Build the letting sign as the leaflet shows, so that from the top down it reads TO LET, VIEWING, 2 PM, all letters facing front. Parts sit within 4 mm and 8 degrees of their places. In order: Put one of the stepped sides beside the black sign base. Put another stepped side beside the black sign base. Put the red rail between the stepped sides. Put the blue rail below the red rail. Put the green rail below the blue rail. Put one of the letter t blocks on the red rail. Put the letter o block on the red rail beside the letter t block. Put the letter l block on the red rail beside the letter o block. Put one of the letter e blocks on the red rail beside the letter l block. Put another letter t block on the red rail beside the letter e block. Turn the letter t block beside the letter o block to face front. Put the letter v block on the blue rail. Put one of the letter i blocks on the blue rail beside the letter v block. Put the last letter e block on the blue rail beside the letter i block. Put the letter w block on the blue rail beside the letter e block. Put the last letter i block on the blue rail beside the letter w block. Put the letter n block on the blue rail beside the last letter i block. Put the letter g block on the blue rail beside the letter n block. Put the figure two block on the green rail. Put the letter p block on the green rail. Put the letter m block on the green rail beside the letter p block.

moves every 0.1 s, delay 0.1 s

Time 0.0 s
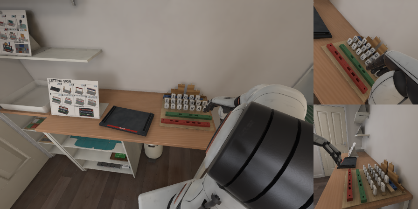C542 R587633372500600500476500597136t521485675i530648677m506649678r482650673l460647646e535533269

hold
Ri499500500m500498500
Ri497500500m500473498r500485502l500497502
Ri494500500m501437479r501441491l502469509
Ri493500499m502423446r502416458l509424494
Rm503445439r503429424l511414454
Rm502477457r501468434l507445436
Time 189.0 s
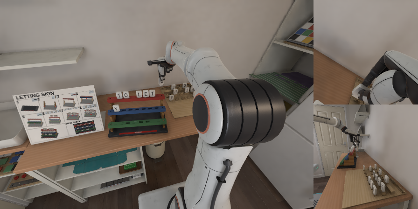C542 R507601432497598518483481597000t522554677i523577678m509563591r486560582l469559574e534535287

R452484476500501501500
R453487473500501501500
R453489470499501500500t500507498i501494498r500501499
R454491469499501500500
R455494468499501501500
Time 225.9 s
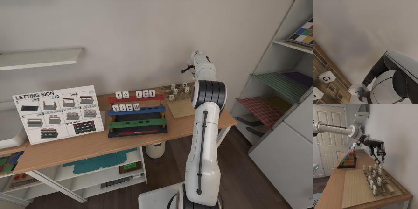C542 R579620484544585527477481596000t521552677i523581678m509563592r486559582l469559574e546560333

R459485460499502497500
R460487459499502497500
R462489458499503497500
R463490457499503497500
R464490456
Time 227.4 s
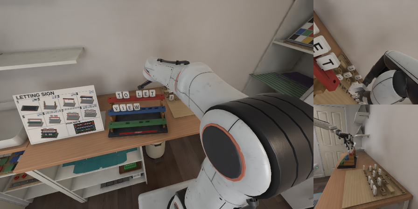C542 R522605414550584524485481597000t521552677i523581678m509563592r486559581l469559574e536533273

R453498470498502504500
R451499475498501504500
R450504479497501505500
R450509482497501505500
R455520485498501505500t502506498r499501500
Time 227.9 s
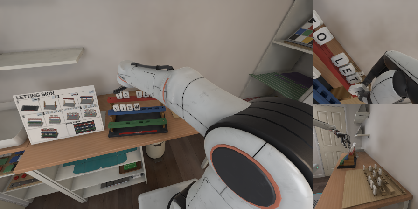C542 R495607401544587521488482598000t521552677i523581678m509563592r486559581l469559574e535533273

R465530488498500505500
R478534492498500505500
R491529496
R498518498499500502500
hold
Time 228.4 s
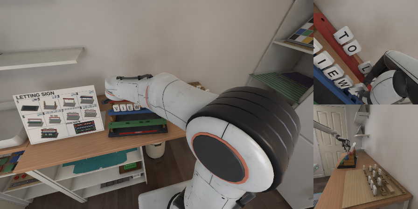C542 R484621397539590520490483598000t522552676i523581678m509563592r485560582l469559574e531534277

hold
hold
R501500500
hold
R501501501497498500500
R501502503492496500500
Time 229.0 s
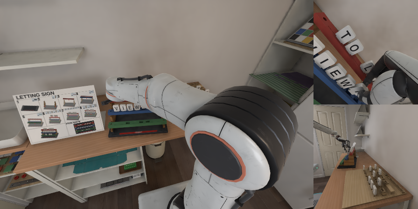C542 R484622397538591518489485598000t522552676i523581678m509563592r485560582l469559574e531534278

R501504503493496501500
R500504501497498501500
R501504499
R501504500
R501505500
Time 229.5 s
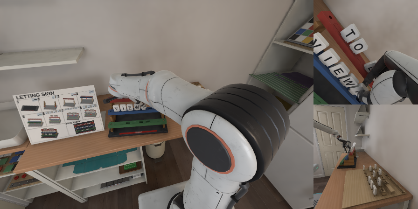C542 R484625398537592513485492599000t522552676i523581678m509563592r485560582l469559574e530534280

R501506499
R501505499
hold
R501499499
hold
hold
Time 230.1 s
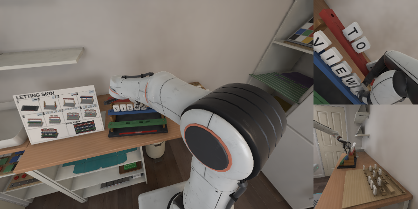C542 R484626398537592513485492599000t522552676i523581678m509563592r485560582l469559574e530534280

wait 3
Rt500505499i500496499
R501499500t500502500i500498500
Rt500499500i500501500
hold
Rt500498500i500502500
R501497499t501498500i500503500
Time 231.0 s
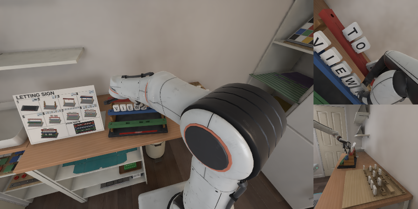C542 R484626398537592513485492599001t522551677i523582678m509563592r485560582l469559574e530534280

R501488498
R501477498t500498500m500500503r500499503l500499502
R503464499t499498500i499501500l501497504
R507456501500499501500i499501500m499499510r500498509l501496505
R517456506l502497505
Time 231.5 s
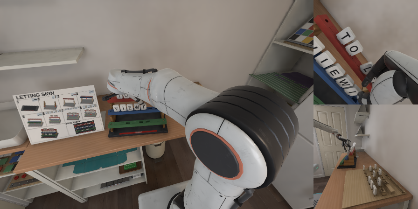C542 R485615398537592514485491598005t522548677i522586678m510563594r485558584l469556577e533533276

R528463513500499502500m499500507r500499506
R537478521m500500503r500500503l501500502
R543493527501499502500m500500503r500500503l500500502
R545505529501499502500m500500503
R544510528502499502500l500501502
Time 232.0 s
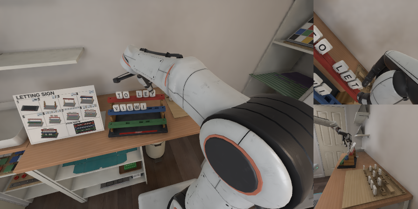C542 R499602406534593514483491598005t522547677i522586678m509562603r486557592l470554581e535533274

R544512528502499502500
R544512528502499502500l501501502
R545512529502499502500
R545512529502499502500
R544513528502499502500
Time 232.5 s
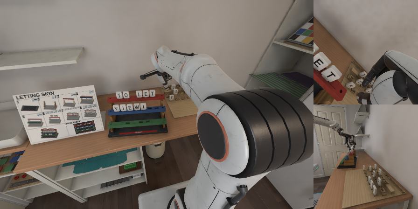C542 R522608422530594516481490598005t522547677i522586678m509562605r486557594l470555584e535534280

R543513528502499502500
R544512528502499502500
R545512528502499502500
R544513528502498502500
R543513528502498502500
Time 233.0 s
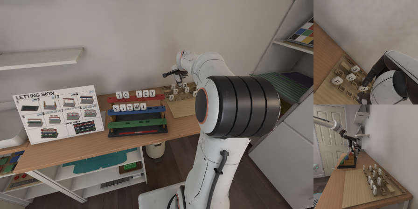C542 R548616440524595517479488597005t522547677i522586678m509562605r486557594l470555584e539537298

R543513528502499502500
R543513527502499502500
R544514528502499502500
R543515528502499502500
R540519526
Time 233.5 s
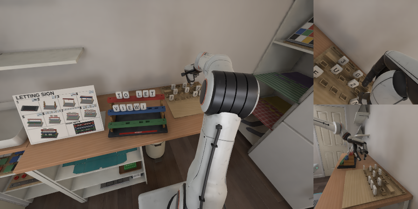C542 R571623456520596519477486596005t522547677i522586678m509562605r486557594l470555584e548546315

R537525524502499502500
R529534519
R521538514502500501500
R511536508501500501500
R504527503
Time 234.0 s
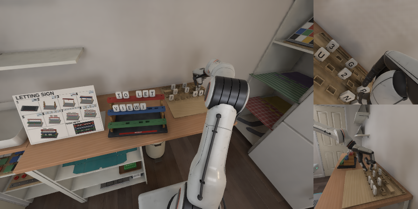C542 R588639467516597520476484596005t522547677i522586678m509562605r486557594l470555584e557558328

R500515499
hold
R499499499501500500500
hold
hold
